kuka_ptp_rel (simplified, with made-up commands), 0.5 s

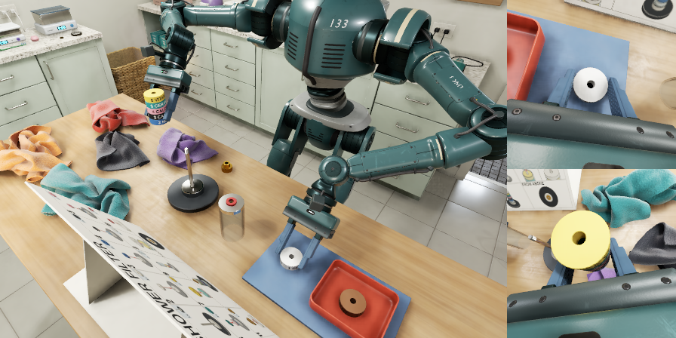R joints 85 67 -84 123 -122 59 -131, 514 -225 193, 67 20 -71, 27 -96 -2, 49. L joints 77 53 -105 108 -156 53 -96, 555 237 27, 71 0 -70, 0 -100 0, 49. Torso joints 412. Base. Camera 918 413 610, -60 -47 -65, -62 78 1

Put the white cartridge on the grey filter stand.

R: GRIP(38.8)
L: PTP_REL {A1 8.77, A2 2.88, A3 3.17, A4 6.13, A5 11.70, A6 5.94, A7 -7.12}
L: GRIP(39.1)
